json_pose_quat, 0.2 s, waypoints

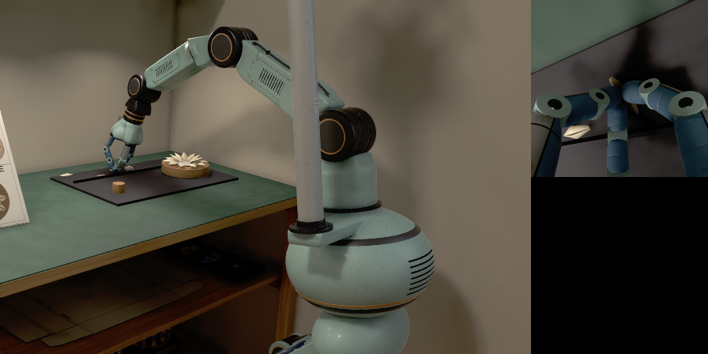R 681 75 24, 26 18 -95, -77 -55 -32, 5, tips 0 -7 145, 11 5 146, -11 4 146. Base. Camera -804 1252 518, 60 -76 -25, -77 -63 9
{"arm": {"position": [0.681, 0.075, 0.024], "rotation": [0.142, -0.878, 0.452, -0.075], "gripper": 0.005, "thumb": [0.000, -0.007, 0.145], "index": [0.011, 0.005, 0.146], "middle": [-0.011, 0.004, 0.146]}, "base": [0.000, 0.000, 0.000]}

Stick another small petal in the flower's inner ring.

{"arm": {"position": [0.681, 0.074, 0.035], "rotation": [0.143, -0.879, 0.448, -0.075], "gripper": 0.000, "index": [0.006, 0.003, 0.144], "middle": [-0.007, 0.003, 0.144]}}
